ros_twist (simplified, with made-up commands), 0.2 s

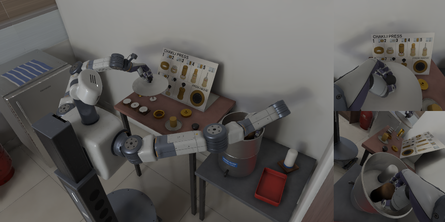R 542 -564 281, 0 0 -100, 17 99 0, 31, tips 15 15 124, 14 77 125, 6 44 63, -10 42 56, -22 42 51. L 518 49 432, 14 -53 -84, -97 -26 0, 25, tips 15 -26 125, 21 -66 125, 4 -65 126, -12 -58 121, -28 -62 110. Base. Camera -380 -789 1210, 59 48 -65, 57 -82 -8

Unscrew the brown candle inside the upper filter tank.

right_twist: {linear: {x: 0.002, y: 0.001, z: 0.001}, angular: {x: -0.01, y: 0.01, z: -1.44}}
right_gripper: {position: 0.039}
right_thumb: {thumb_x: 0.002, thumb_y: -0.014, thumb_z: 0.000}
right_index: {index_x: 0.000, index_y: 0.026, index_z: 0.000}
right_middle: {middle_x: 0.000, middle_y: 0.001, middle_z: 0.025}
right_ring: {ring_x: 0.001, ring_y: -0.005, ring_z: 0.019}
right_little: {little_x: -0.003, little_y: 0.002, little_z: 0.006}
left_twist: {linear: {x: 0.000, y: 0.000, z: 0.000}, angular: {x: 0.00, y: 0.00, z: 0.00}}
left_gripper: {position: 0.010}
left_thumb: {thumb_x: 0.000, thumb_y: 0.000, thumb_z: 0.000}
left_index: {index_x: 0.000, index_y: 0.000, index_z: 0.000}
left_middle: {middle_x: 0.000, middle_y: 0.000, middle_z: 0.000}
left_ring: {ring_x: 0.000, ring_y: 0.000, ring_z: 0.000}
left_little: {little_x: 0.000, little_y: 0.000, little_z: 0.000}
cmd_vel: {linear: {x: 0.000, y: 0.000}, angular: {z: 0.00}}
